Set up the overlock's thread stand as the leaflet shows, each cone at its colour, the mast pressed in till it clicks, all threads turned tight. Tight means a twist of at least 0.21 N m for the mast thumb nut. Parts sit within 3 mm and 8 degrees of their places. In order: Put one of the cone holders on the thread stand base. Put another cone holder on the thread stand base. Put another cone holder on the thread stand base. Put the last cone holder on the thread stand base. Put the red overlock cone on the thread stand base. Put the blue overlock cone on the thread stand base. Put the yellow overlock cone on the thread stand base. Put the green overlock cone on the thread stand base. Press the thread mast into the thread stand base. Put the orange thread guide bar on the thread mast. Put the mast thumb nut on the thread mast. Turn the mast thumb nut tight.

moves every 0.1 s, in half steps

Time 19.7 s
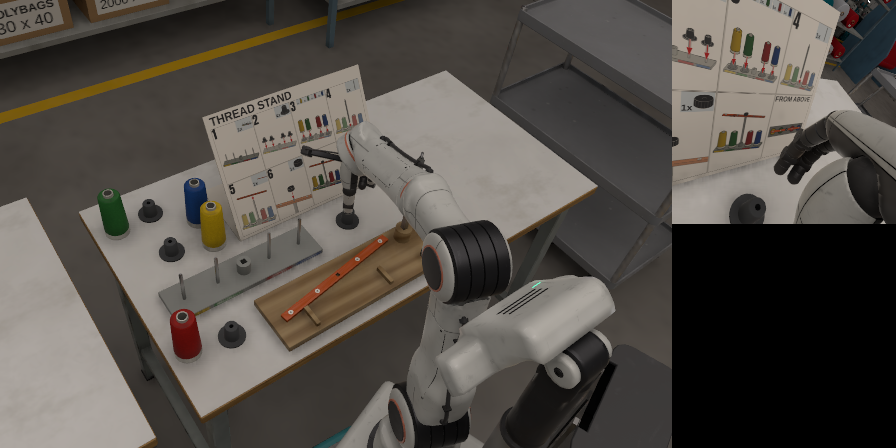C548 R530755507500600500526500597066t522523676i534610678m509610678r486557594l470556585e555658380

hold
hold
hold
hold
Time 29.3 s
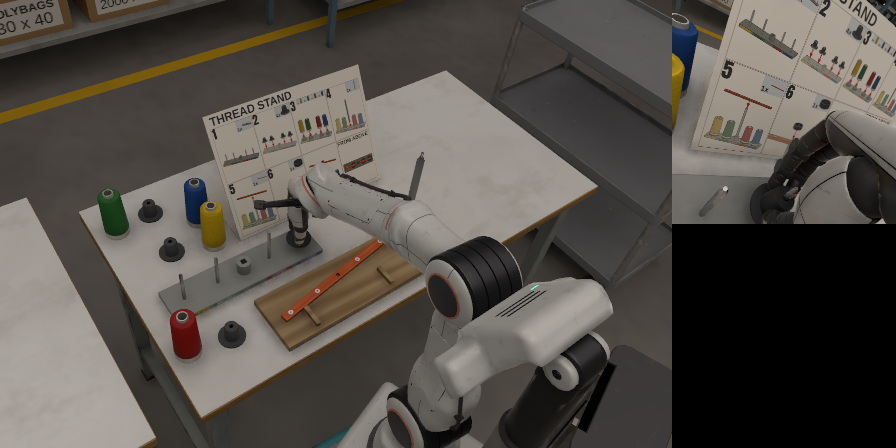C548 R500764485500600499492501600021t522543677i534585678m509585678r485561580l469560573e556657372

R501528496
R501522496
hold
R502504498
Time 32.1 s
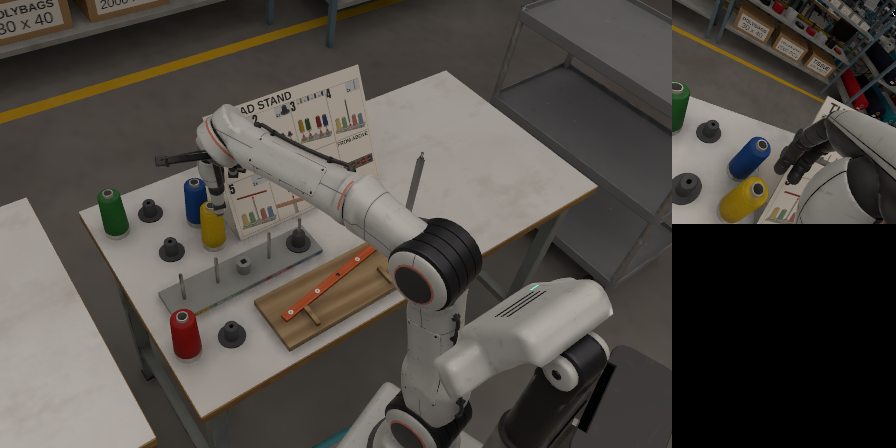C548 R453731480501600499476501597066t521523677i534610678m509610678r486557593l470556584e543660381

R401510527501490504500
R405518531501490504500
R410528538503490504500
R417538545503490504500
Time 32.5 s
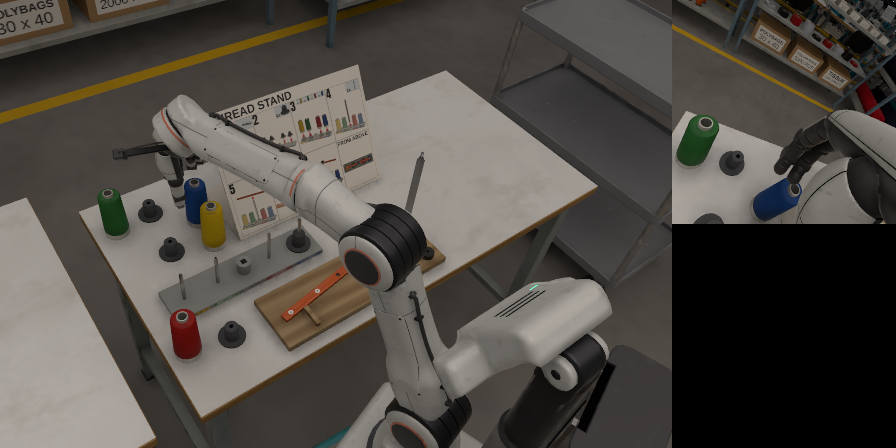C548 R431735487501600499469501595066t521523677i534610678m509610678r486557593l470556584e527667393

R426550550503490504500
R434556553503490504500
R445558554503490504500
R452558551503492504500
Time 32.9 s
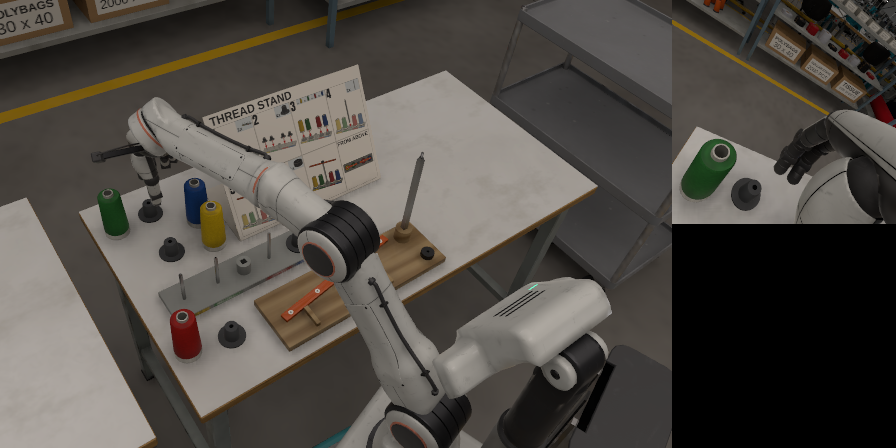C548 R416747498502600499461502592066t521523677i534610678m509610678r486557593l470556584e513679404

R465548541503494504500
R476532529
R490512517503498504500
hold
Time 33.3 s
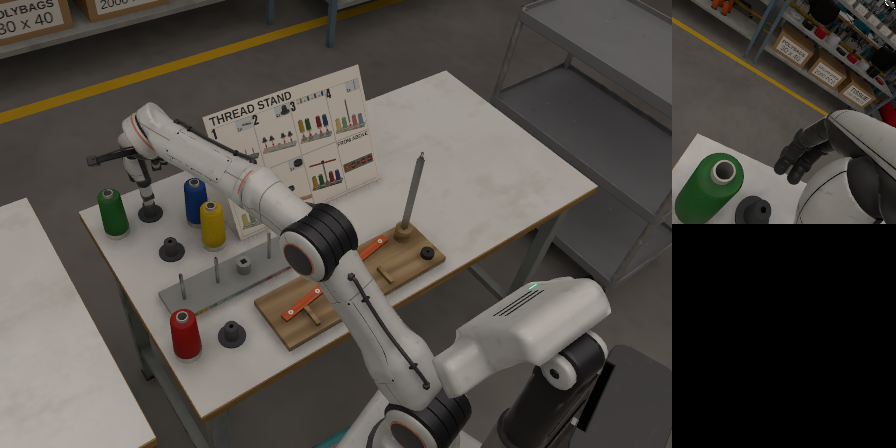C548 R410756504501600499458501591066t521523677i534610678m509610678r486557593l470556584e507687410

R502498502
hold
hold
hold
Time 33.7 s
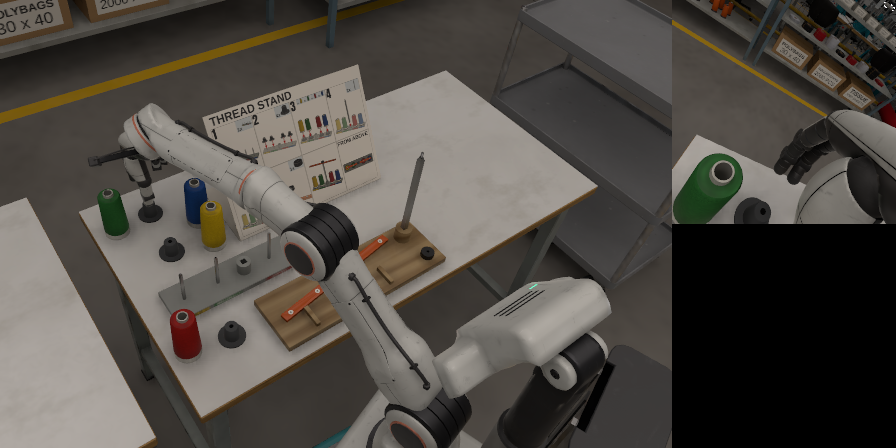C548 R410756505500600500458500591066t521523677i534610678m509610678r486557593l470556584e507687410

hold
R504496501
hold
hold
hold
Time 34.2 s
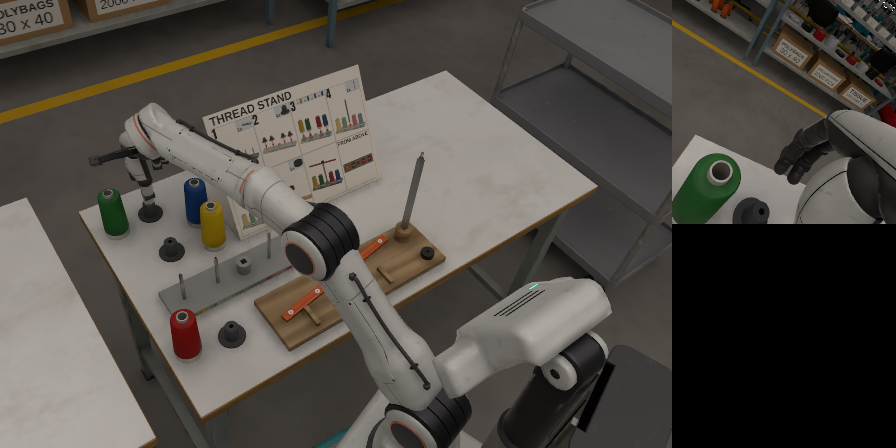C548 R410755505500600500458500591066t521523677i534610678m509610678r486557593l470556584e508687410

R504522499t500505500i500495500m500494500
R506546501
R504560501t500505500i500495500m500494500
R504560501t500504500i500495500m500494500
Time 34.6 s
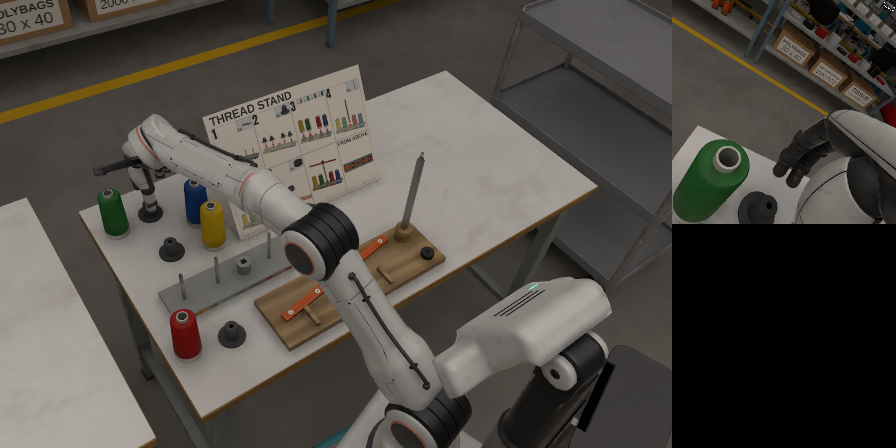C548 R410762505501600500458500591057t521527677i534606678m509605678r486557593l470556584e507687410

R502552500t500504500i500495500m500494500
R502540500500500502500t500504500i500495500m500494500
R502518498t500504500i500495500m500494500
Rt500505500i500495500m500494500
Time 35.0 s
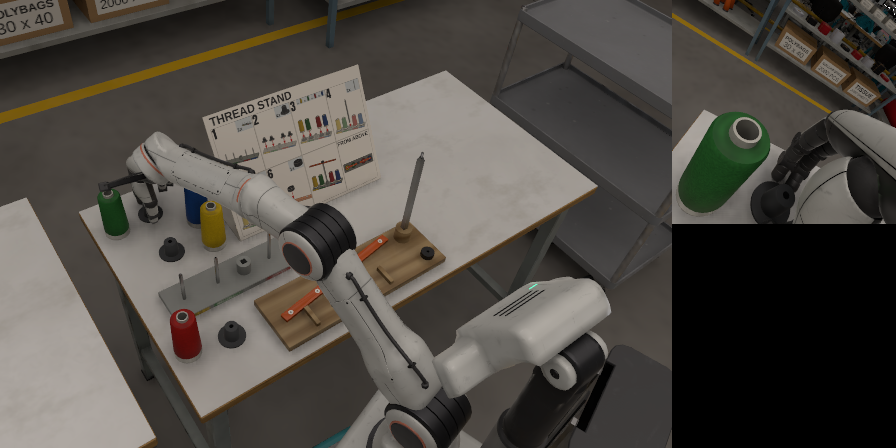C548 R410773505500600500458500591045t522532677i534600678m509597678r486557593l470556584e507688411

R502496500t500505500i500494500m500494500
Rt500505500i500494500m500494500
Rt500505500i500494500m500494500
Rt499505500i500494500m500494500
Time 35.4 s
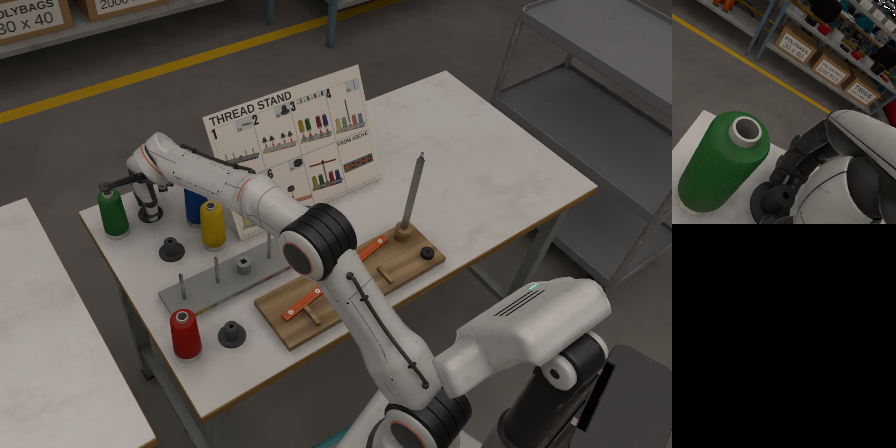C548 R411773505500600500458500591030t522538677i534591678m509588678r486557593l470556584e507688411

Rt499505500i500494500m500494500
Rt500502500i500494500m500498500
Rt500500499i500497500
Rt500508498i499498499m500496498r500500499
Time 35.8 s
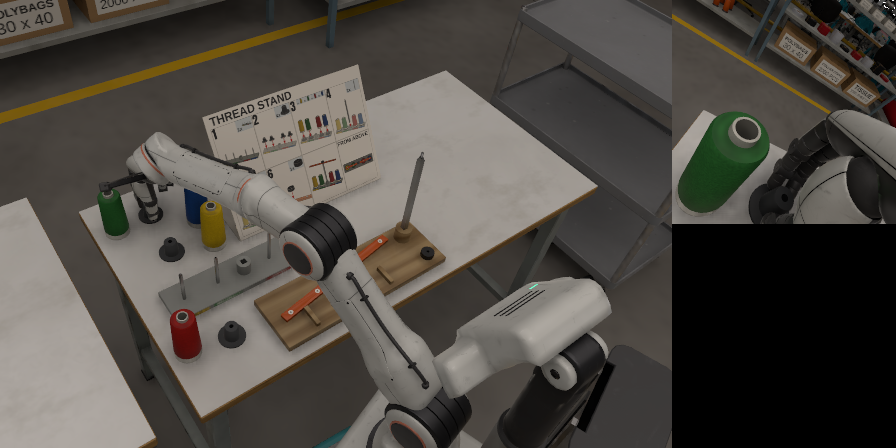C548 R411773505500600500458500591024t521540677i534586679m509585679r486557593l470556584e507688411

Rt501514497i499496498m500493497r500500496l500500497
Rt501514497l501500496
Ri499495498r500500496l501501496
Rr500500496l501501496
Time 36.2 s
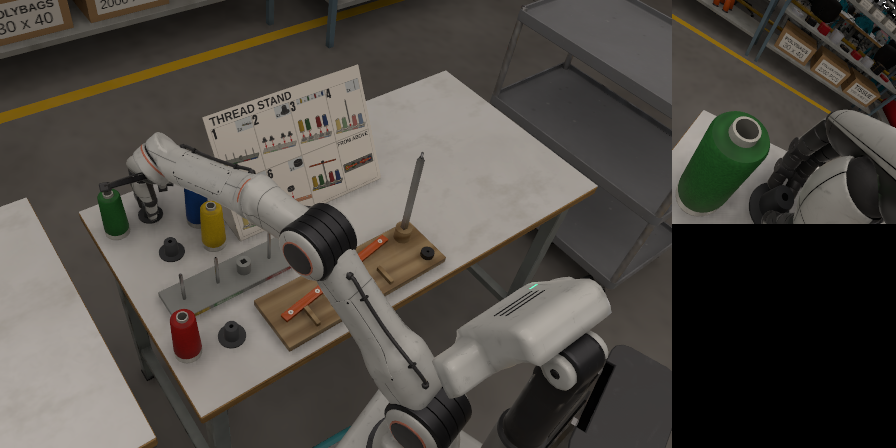C548 R411773505500600500458500591022t522542677i534586678m509584679r486557589l470556580e507688411

Rr500501496
Rr500501496l500501497
Rr500501496l500501497
hold
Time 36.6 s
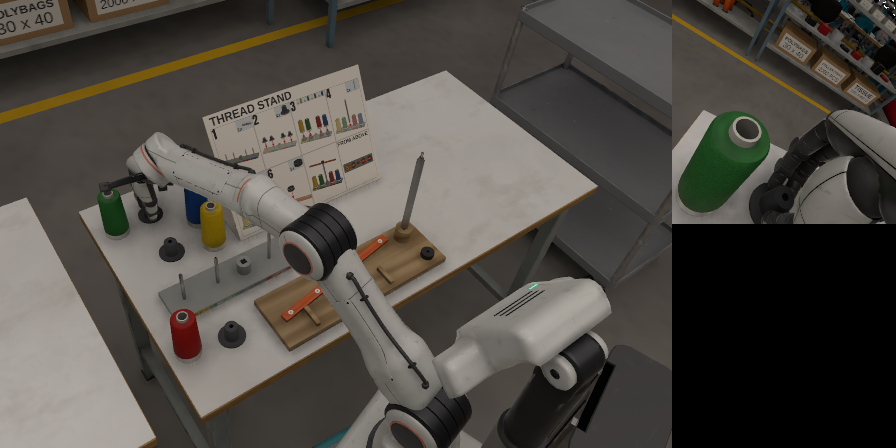C548 R411773505500600500458500591022t522542677i534586678m509584679r486558584l470558576e507688411

R502494500r500501497l500501497
R502474498
R503450496r499502498l500501498
R510426485500494500500m499493497r499502498
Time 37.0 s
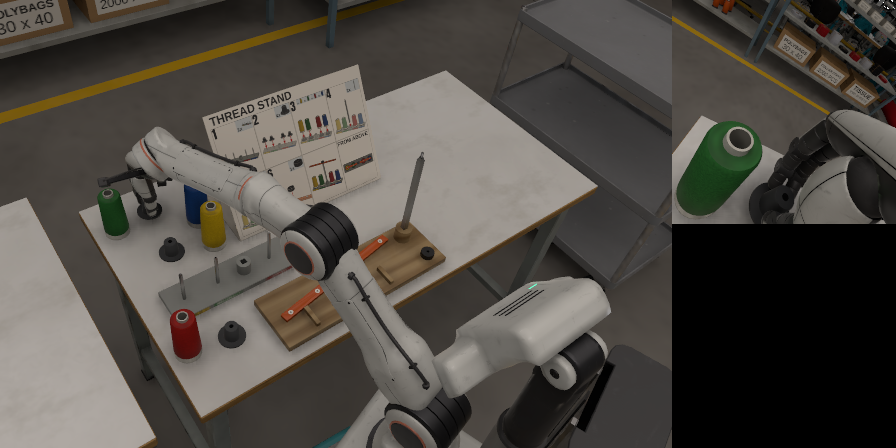C548 R411768505500600500458500591022t522542677i534586678m509584679r486559581l469559573e508687410

R518418469500488500500
R528412456500484500500r500502499
R535416445500480500500t500514497i499493499m500492497
R542420440500478500500t501515496i499493498
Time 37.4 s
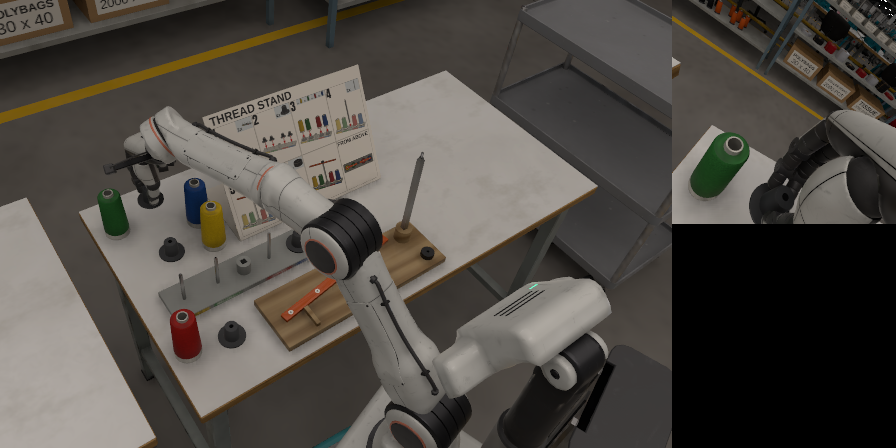C548 R415752498499600501449499586022t522542677i534586678m508584678r486561580l469559572e517676403

R551426441498478498500t501516496i499492498
R565438443498476498500
R577450445498474498500m500491496
R590468450498476498500
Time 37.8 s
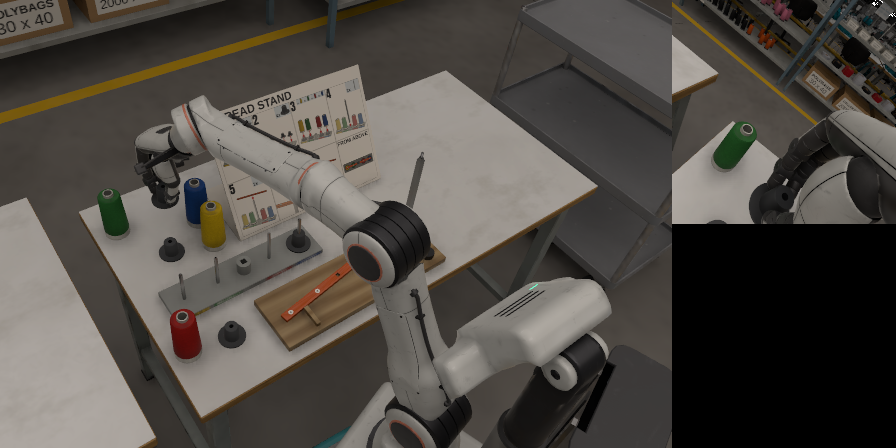C548 R429736483499600502433498574021t522542677i534586678m509584679r486561580l469559572e532665391

R597484457496478499500
R602496466496478499500
R606502476498478498500
R609510487498478498500
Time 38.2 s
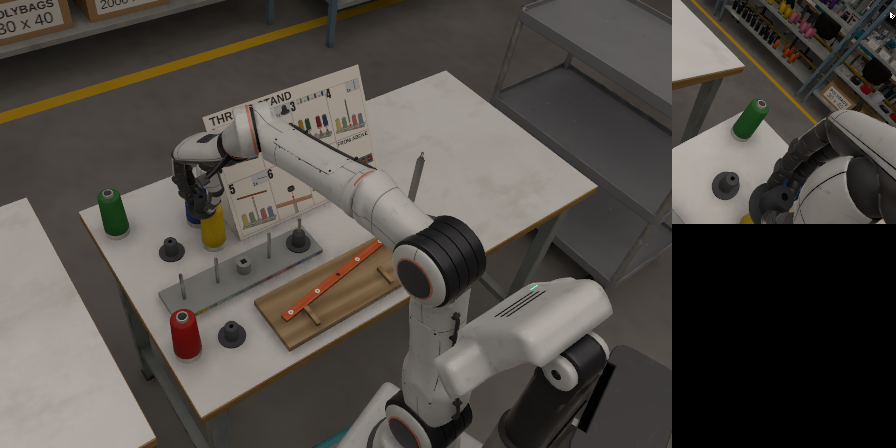C548 R451734475499600501421498561021t522542677i534585678m509584678r486561580l469559572e548659380

R607512498498478498500
R602516510497478496500
R593518518496480497500
R571516519496486499500
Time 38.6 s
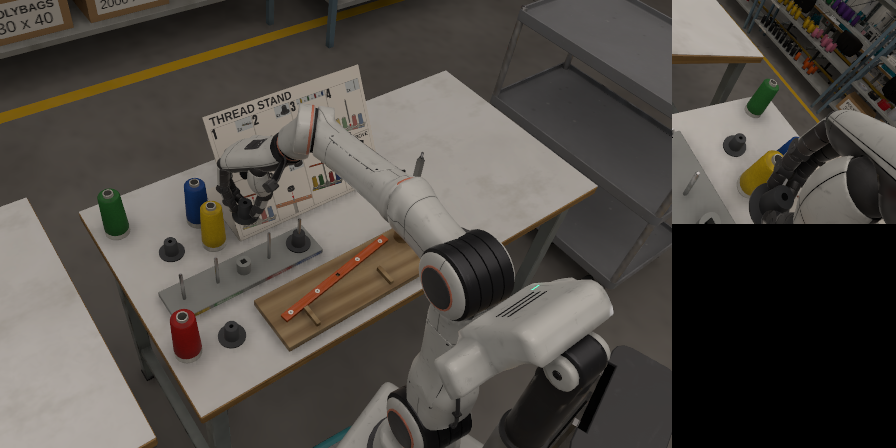C548 R473737476499600501412499547021t522542677i534585678m509584678r486561580l469559572e554658375

R551512517498490498500
R527506508499494496500
hold
R502500500t500514497i499494498m499493497
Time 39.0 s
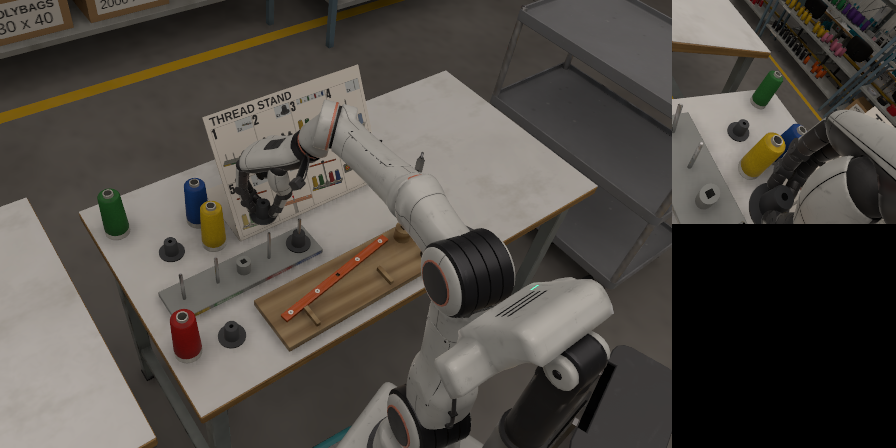C548 R479739478499600500409499542021t522542677i534585678m509584678r486561580l469559572e555658376

Rt499511497i499495498m499494497
hold
hold
Rt500512497m500494498
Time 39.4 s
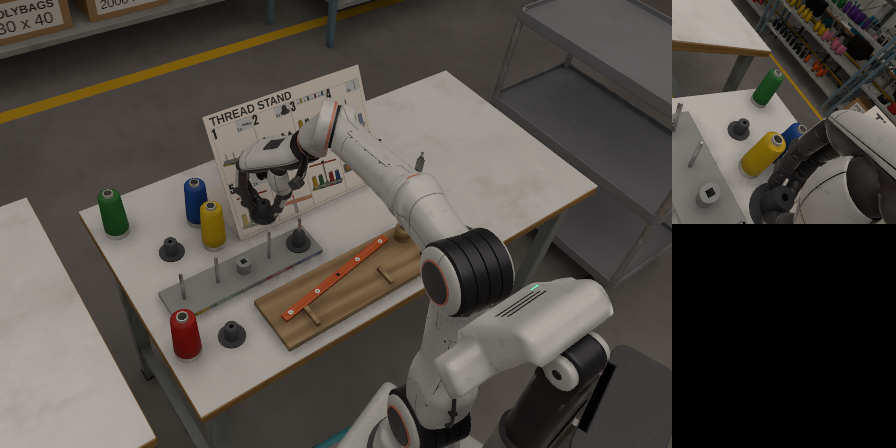C548 R480739478500600500410500543021t521542677i534585678m509584678r486561580l469559572e554658376

R500500500
hold
hold
R502498498
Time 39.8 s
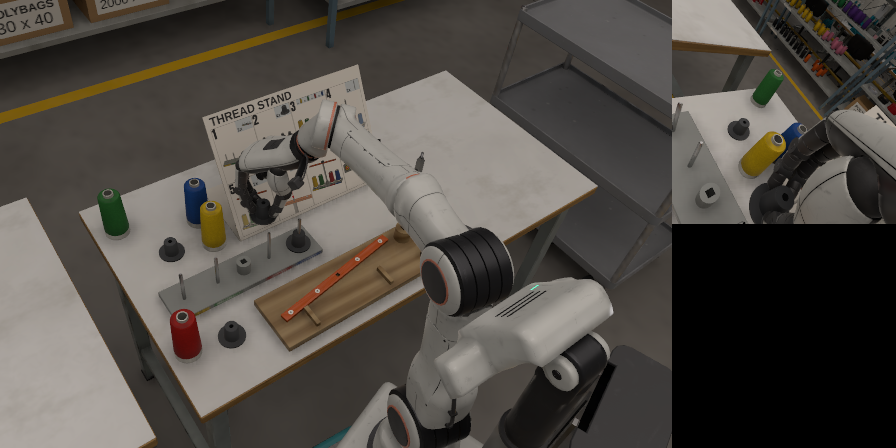C548 R479739478500600500410500543022t521542677i534585678m509584679r486561580l469559572e554658376

hold
R507506491
R515518480
R519524475
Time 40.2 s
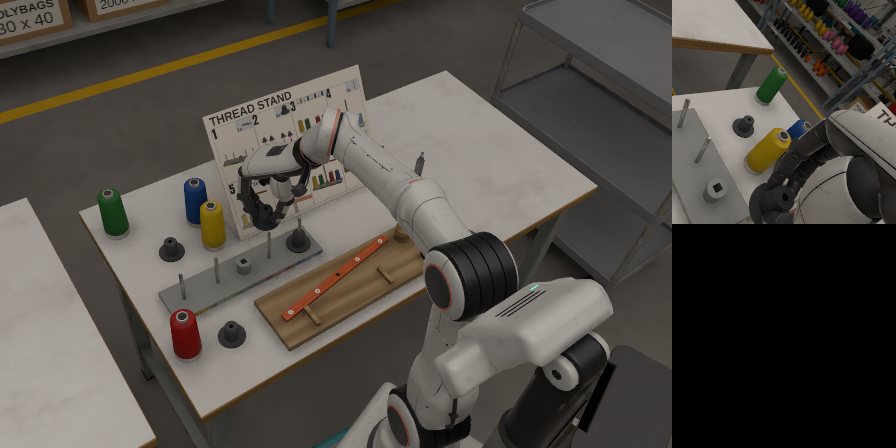C548 R481741476500600500410500543022t521542677i534585678m509584679r486561580l469559572e555658374

R515524478
R510522487
R505520493
R502520498
